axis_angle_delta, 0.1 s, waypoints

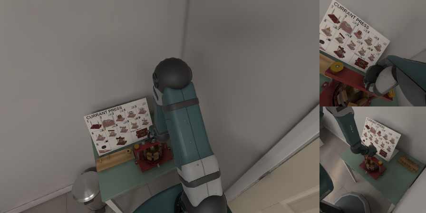R 487 -4 218, 1 10 -100, 98 -19 -1, 19, tips 15 30 123, 24 66 124, 6 61 123. Base. Camera 15 142 1014, 64 -26 -72, -38 -93 0

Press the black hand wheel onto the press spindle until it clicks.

position: 0.0 0.0 0.0; rotation: 0.26 -0.77 -0.58 0.9; gripper: 2.4; thumb: 0.1 -0.2 0.1; index: 0.0 -0.1 0.1; middle: 0.1 0.5 0.2
base: 0.0 0.0 0.0
